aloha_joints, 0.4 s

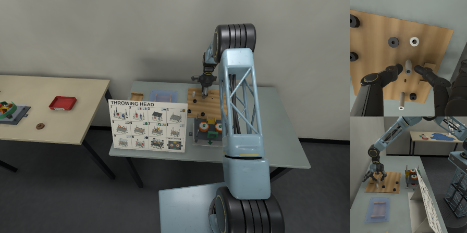R joints 6 58 -4 76 5 46 -4, 859 -118 875, 0 1 -100, 99 -14 0, 29, tips 0 -27 175, 30 125 157, 0 25 178, -30 124 157. Torso joints 569. Base. Camera 15 194 1714, 61 -8 -79, -12 -99 0
[0.111, 1.006, -0.064, 1.331, 0.083, 0.806, -0.061, 0.19, 0.000, -0.027, 0.175, 0.030, 0.125, 0.157, 0.000, 0.025, 0.178, -0.030, 0.124, 0.157, 0.569, 0.000, 0.000, 0.000]

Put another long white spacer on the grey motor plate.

[0.111, 1.005, -0.064, 1.331, 0.083, 0.806, -0.062, 0.11, 0.000, -0.021, 0.175, 0.030, 0.125, 0.157, 0.000, 0.018, 0.178, -0.030, 0.124, 0.158, 0.569, 0.000, 0.000, 0.000]
